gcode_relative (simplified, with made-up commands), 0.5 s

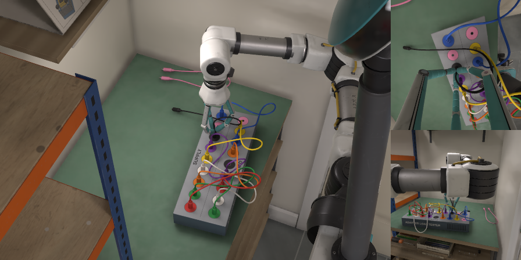R 475 -409 99, -1 0 -100, -76 64 0, 3, tips 0 -6 198, 7 4 199, -7 5 199. Base. Camera 99 602 1486, 24 -56 -79, -92 -39 -1

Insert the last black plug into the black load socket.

G91 G1 X33.5 Y-19.5 Z75.5 A-0.7 B-2.0 C4.0 S26.7
M100 (thumb) 0.0 -11.7 1.6
M100 (index) 11.4 6.2 2.8
M100 (middle) -11.5 6.4 2.3
M100 (base) 0.3 -0.1 0.0
